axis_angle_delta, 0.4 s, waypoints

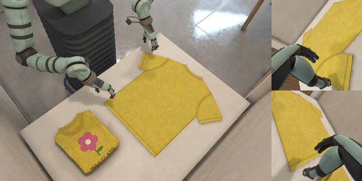R 441 -183 116, 0 0 -100, 88 48 0, 53, tips 13 7 105, 18 72 105, 4 74 105. L 374 173 115, 0 0 -100, -100 8 0, 55, tips 13 -6 105, 18 -73 105, 4 -73 105. Base. Camera 861 -428 996, -33 36 -87, 69 73 4

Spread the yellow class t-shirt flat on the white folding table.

right position: 1.1 1.2 -3.7; rotation: -0.01 0.04 1.00 3.3; gripper: 4.4; thumb: 0.0 0.3 0.0; index: 0.0 -0.4 -0.1; middle: 0.0 -0.4 0.0
left position: -0.2 0.7 -3.6; rotation: -0.19 -0.71 0.68 0.1; gripper: 4.4; thumb: 0.0 -0.4 0.0; index: 0.0 0.4 0.0; middle: 0.0 0.4 0.0
base: 0.0 0.0 0.0
